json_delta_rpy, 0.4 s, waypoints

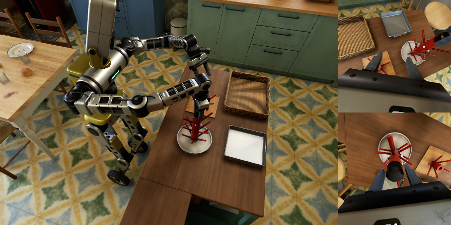R 555 32 279, 0 0 -100, -61 80 -1, 54. L 515 252 320, 57 -28 -78, -44 -90 0, 64. Base. Camera 687 -631 1119, -25 57 -78, 92 39 -2

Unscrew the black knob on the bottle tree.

{"right": {"position": {"x": 0.1, "y": -0.3, "z": 0.0}, "rotation": {"roll": 0.5, "pitch": -0.2, "yaw": -51.1}}, "left": {"position": {"x": 0.0, "y": -0.4, "z": 0.1}}, "base": {"forward": -0.1, "left": 0.0, "turn_left": 0.0}}
